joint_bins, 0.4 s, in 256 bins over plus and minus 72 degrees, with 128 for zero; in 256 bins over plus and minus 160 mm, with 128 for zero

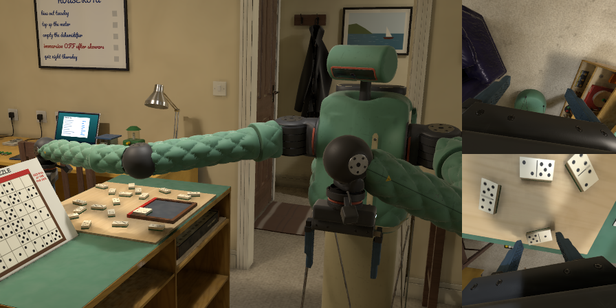R joints 83 44 95 63 95 88 136, 323 -1137 48, 0 0 -100, 89 45 0, 66. L joints 78 22 -57 84 74 -116 56, 873 54 242, 0 0 -100, 0 -100 0, 110. Torso joints 561. Base. Camera 1747 164 652, -91 -35 -22, -36 93 1

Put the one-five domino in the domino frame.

127 128 130 128 128 127 128 153 128 128 128 128 128 128 128 255 128 128 128 128
